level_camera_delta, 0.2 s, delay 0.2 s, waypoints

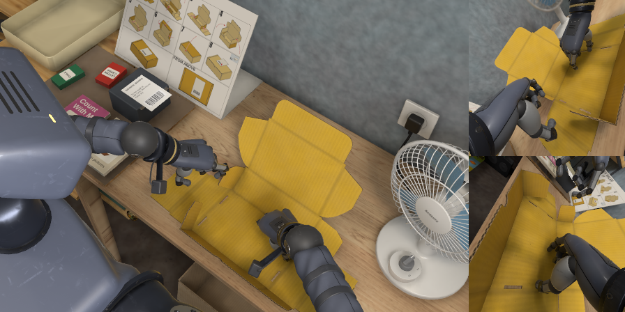R 99 1100 571, 15 98 10, -51 -1 86, 46, tips 12 5 123, 15 88 124, 6 44 75, -10 40 66, -21 39 60. L -66 1016 687, 6 99 10, -97 8 -22, 35, tips 15 -12 112, 15 -81 113, 6 -43 75, -10 -40 66, -21 -39 60. Base. Camera 1116, 0 80 60, 100 -1 0

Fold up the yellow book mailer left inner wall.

R502517496498499500485t501511500i502490500m500499500r500500499l500500500 L447524573510518496481t501485497i502515496m500500495r500500496l501500497 B500500500
